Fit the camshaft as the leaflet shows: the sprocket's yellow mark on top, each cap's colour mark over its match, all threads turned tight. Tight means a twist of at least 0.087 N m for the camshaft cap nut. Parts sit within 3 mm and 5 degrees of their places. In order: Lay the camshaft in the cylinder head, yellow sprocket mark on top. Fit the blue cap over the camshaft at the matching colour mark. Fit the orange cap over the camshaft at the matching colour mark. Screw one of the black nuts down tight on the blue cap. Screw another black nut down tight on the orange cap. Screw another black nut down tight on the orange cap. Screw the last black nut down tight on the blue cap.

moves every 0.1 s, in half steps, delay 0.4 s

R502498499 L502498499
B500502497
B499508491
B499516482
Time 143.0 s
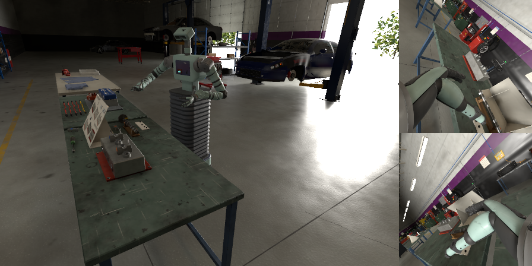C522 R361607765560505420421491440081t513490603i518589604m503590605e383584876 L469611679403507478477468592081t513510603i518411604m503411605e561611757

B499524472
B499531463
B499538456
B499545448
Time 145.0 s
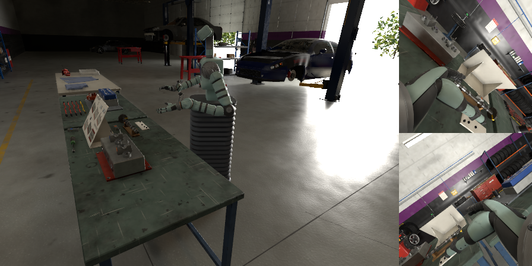C522 R426606775482505402402491517081t513490603i518589604m503590605e517584838 L435611637418507557552468579081t513510603i518411604m503411605e557611627

B499528467
B499520476
B500512485
B500505494
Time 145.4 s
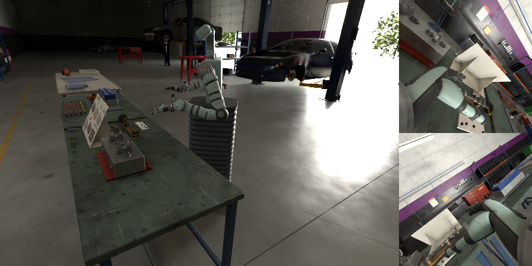C522 R438606770466505406406491533081t513490603i518589604m503590605e540584816 L425611632428507569564468570081t513510603i518411604m503411605e542611602

hold
hold
hold
hold
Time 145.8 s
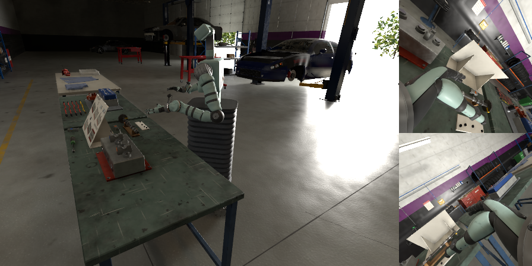C522 R443606768460505409409491539081t513490603i518589604m503590605e549584805 L420611632433507574569468565081t513510603i518411604m503411605e534611591

hold
hold
hold
hold
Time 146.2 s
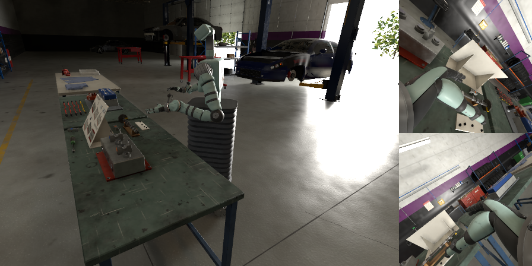C522 R443607769460505408409491539081t513490603i518589604m503590605e549584805 L420611633433508574569468565081t513510603i518411604m503411605e534611591

hold
R499508498e496500506 L499508498e507516521
R499524498e492506513 L499524498e512536543
R500538500e490518514 L500540500e513548546
R500548500499500498500e487524513 L500548500e512550543
